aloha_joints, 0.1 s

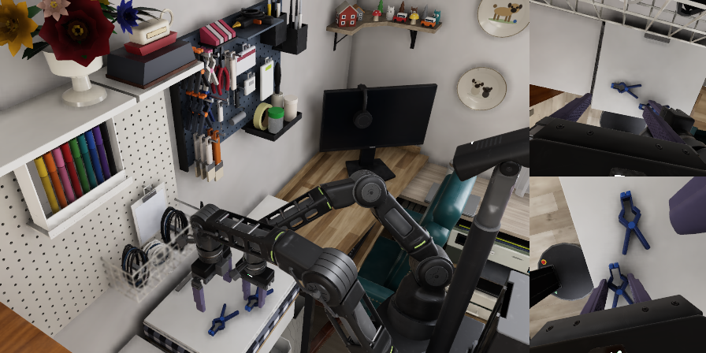R joints -25 45 11 86 -27 63 -42, 505 66 924, 2 2 -100, 100 0 2, 43. L joints -31 27 -30 78 -7 80 5, 549 199 1067, 0 0 -100, 0 -100 0, 110. Torso joints 537. Camera -4 835 2064, 42 -69 -59, -85 -53 0
[-0.542, 0.464, -0.527, 1.363, -0.124, 1.393, 0.084, 1.00, -0.437, 0.780, 0.184, 1.501, -0.472, 1.095, -0.726, 0.39, 0.537]

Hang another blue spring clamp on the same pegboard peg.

[-0.543, 0.464, -0.527, 1.364, -0.125, 1.392, 0.084, 1.00, -0.437, 0.663, 0.191, 1.561, -0.451, 1.060, -0.675, 0.29, 0.537]
